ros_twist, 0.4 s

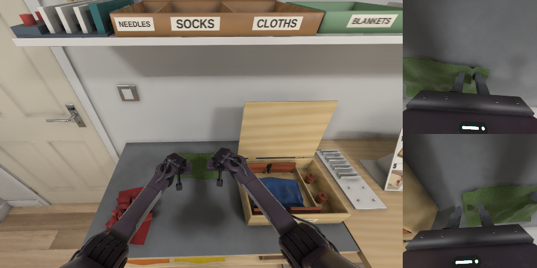R 647 -82 844, 41 1 -91, 0 100 1, 40. L 645 99 818, 40 0 -91, 0 100 0, 26. Base. Head 0 42. Camera 140 -1 1547, 74 0 -67, 0 -100 0

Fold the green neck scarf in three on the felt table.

right_twist: {linear: {x: 0.000, y: 0.000, z: 0.000}, angular: {x: 0.00, y: 0.00, z: 0.00}}
right_gripper: {position: 0.040}
left_twist: {linear: {x: 0.000, y: 0.017, z: -0.001}, angular: {x: 0.02, y: 0.00, z: 0.00}}
left_gripper: {position: 0.049}
cmd_vel: {linear: {x: 0.000, y: 0.000}, angular: {z: 0.000}}
head: {pan: 0.00, tilt: 0.00}
